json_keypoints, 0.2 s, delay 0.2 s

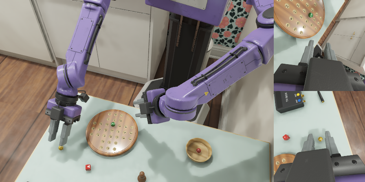R 797 -124 58, 66 7 -75, 10 -99 0, 30. L 600 63 108, -15 -64 -76, -62 -53 58, 30. Camera 1007 275 778, -55 -30 -78, -48 88 0
{"right": {"points": [718.0, -131.9, 148.3, 794.4, -98.9, 58.3, 799.6, -149.1, 58.4]}, "left": {"points": [618.2, 139.8, 198.2, 584.5, 50.0, 121.9, 615.2, 76.7, 93.2]}}

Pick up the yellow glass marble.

{"right": {"points": [720.1, -129.3, 131.6, 801.9, -95.3, 46.7, 807.2, -145.4, 46.7]}, "left": {"points": [628.0, 104.9, 198.2, 579.9, 12.8, 133.1, 616.1, 28.7, 102.8]}}
